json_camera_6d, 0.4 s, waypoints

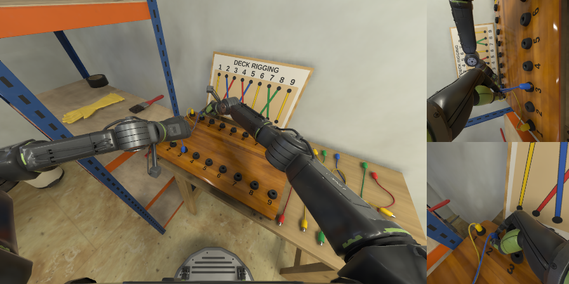R -56 -149 763, -70 40 59, 20 -68 70, 2, tips 19 35 124, 16 58 125, 7 45 62, -10 43 56, -22 42 51. L -130 -31 547, -24 -3 97, -94 24 -22, 0, tips 14 -45 125, 16 -54 126, 7 -45 65, -10 -41 57, -22 -41 52. Base. Head 0 46. Camera 525, 0 -69 -72
{"right": {"position": [-0.056, -0.149, 0.763], "rotation": [-0.685, -0.613, -0.394, 0.204, -0.681, 0.703], "gripper": 0.002, "thumb": [0.019, 0.035, 0.124], "index": [0.016, 0.058, 0.125], "middle": [0.007, 0.045, 0.062], "ring": [-0.010, 0.043, 0.056], "little": [-0.022, 0.042, 0.051]}, "left": {"position": [-0.130, -0.031, 0.547], "rotation": [0.227, 0.970, 0.086, -0.944, 0.241, -0.224], "gripper": 0.000, "thumb": [0.014, -0.045, 0.125], "index": [0.016, -0.054, 0.126], "middle": [0.007, -0.045, 0.065], "ring": [-0.010, -0.041, 0.057], "little": [-0.022, -0.041, 0.052]}, "base": [0.000, 0.000, 0.000], "head": [-0.001, 0.800]}

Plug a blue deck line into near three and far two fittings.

{"right": {"position": [-0.056, -0.148, 0.763], "rotation": [-0.678, -0.616, -0.400, 0.209, -0.683, 0.699], "gripper": 0.000, "thumb": [0.021, 0.070, 0.106], "index": [0.024, 0.022, 0.104], "middle": [0.007, 0.045, 0.062], "ring": [-0.010, 0.043, 0.055], "little": [-0.021, 0.042, 0.051]}, "left": {"position": [-0.128, -0.055, 0.537], "rotation": [0.227, 0.970, 0.085, -0.944, 0.240, -0.225], "gripper": 0.000, "thumb": [0.016, -0.059, 0.120], "index": [0.019, -0.040, 0.121], "middle": [0.007, -0.045, 0.063], "ring": [-0.010, -0.042, 0.056], "little": [-0.021, -0.041, 0.052]}, "base": [0.000, 0.000, 0.001], "head": [-0.001, 0.800]}
